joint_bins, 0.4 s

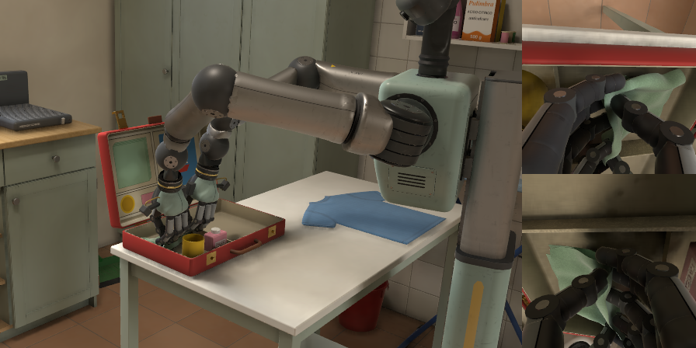R joints 99 -2 -116 72 -60 5 1, 614 64 60, 21 8 -97, -95 25 -19, 1, tips 0 -9 143, 23 -2 144, 0 10 147, -23 -1 146. L joints 105 27 -126 86 -49 12 -42, 633 158 59, 15 -16 -98, 96 -22 18, 1, tips 0 10 143, 23 5 144, 0 -8 147, -23 -2 145. Torso joints 687. Base. Camera -135 1389 662, 37 -88 -28, -91 -40 6

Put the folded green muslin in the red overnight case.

128 128 128 129 128 128 128 69 128 114 130 128 143 129 128 141 129 128 146 128 127 128 129 128 127 127 128 71 128 142 130 128 111 129 128 113 129 128 112 129 128 128 128 128
